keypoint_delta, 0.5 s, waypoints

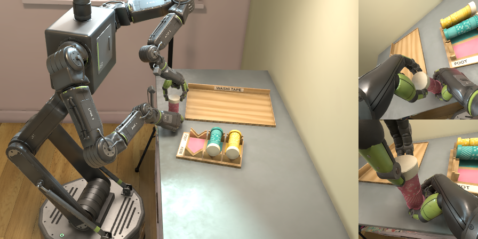R 32 1068 1569, 9 70 71, 99 0 -12, 29, tips 16 15 124, 15 75 125, 6 45 63, -10 43 56, -22 42 51. L 32 953 1573, 1 100 0, -99 1 -16, 43, tips 16 -17 124, 24 -74 126, 6 -75 125, -10 -40 58, -21 -40 53. Base. Camera 1081, 3 56 83, 100 -5 0

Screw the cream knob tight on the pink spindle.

R500500501516501498485501502t501530493i504469491m500500500r500499500l500500500 L499500500530500546469500454t502469492i498515497m500516495r499499499l500498498 B500500500
